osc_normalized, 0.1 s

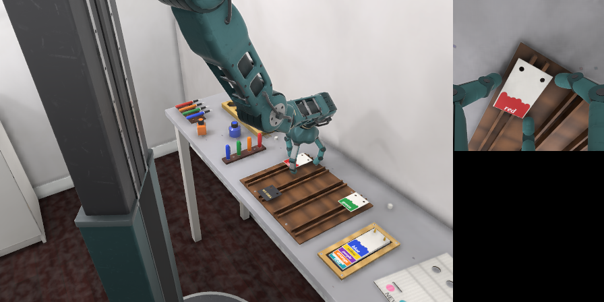R 333 349 17, 0 0 -100, 50 -87 0, 83, tips 0 -50 152, 43 25 152, -43 25 152. Base. Camera 151 -603 752, -5 81 -58, 100 2 -5

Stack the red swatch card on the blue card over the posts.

[0.000, 0.000, 0.000, 0.000, 0.000, 0.000, 0.00, 0.000, 0.000, 0.000, 0.000, 0.000, 0.000, 0.000, 0.000, 0.000, 0.000, 0.000, 0.000]
